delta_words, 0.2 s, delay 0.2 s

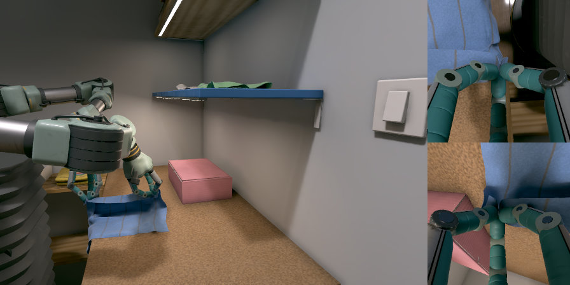R -201 312 840, 30 89 35, -91 15 40, 1, tips 0 -10 143, 6 5 143, -7 2 143. L -390 313 790, 9 97 -23, -76 -8 -64, 3, tips 0 10 144, 7 -5 143, -8 -5 143. Base. Camera 385, 0 17 99, 100 -1 0

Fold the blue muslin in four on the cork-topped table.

R right 7 up 1 near 34 tipaway 0 open 7t500515491i480487484m521490484 L right 6 up 1 near 32 tipaway 0 open 6t500483490i480512484m521512484 B500500500
